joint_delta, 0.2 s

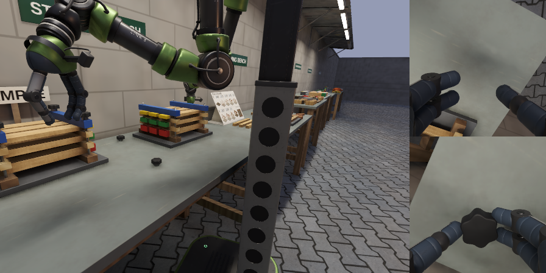R joints 42 17 63 -24 -45 -142, 460 -605 67, 0 0 -100, -37 93 0, 30, tips 0 -24 144, 12 23 146, -12 24 146. L joints 40 -11 128 -32 -91 -133, 296 476 259, 0 0 -100, -9 100 0, 37, tips 0 28 145, 12 -26 146, -12 -27 147. Torso joints 816. Base. Camera -139 798 354, 31 -91 -28, -94 -34 4

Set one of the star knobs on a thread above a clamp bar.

R481463673552373420485t500521492i500483494m500484495 L500500500500500500501t500500500i500501500m500500500 B500500500
